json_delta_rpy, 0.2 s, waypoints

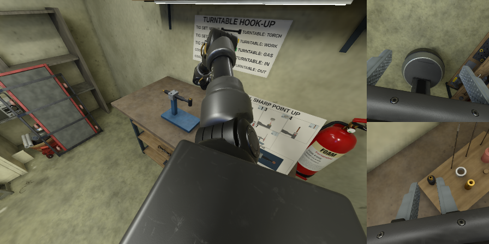R 138 -894 958, -49 -56 -67, -76 65 1, 28. L 627 85 1104, 0 0 -100, 0 -100 0, 110. Base. Head -66 43. Camera 83 -77 1444, 30 -67 -68, -91 -41 0

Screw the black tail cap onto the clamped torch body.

{"right": {"position": {"x": -3.8, "y": -6.3, "z": -11.5}, "rotation": {"roll": -0.6, "pitch": -0.2, "yaw": 0.2}}, "left": {"position": {"x": 0.5, "y": 0.9, "z": -0.5}}, "head": {"pan": 0.1, "tilt": 0.0}}
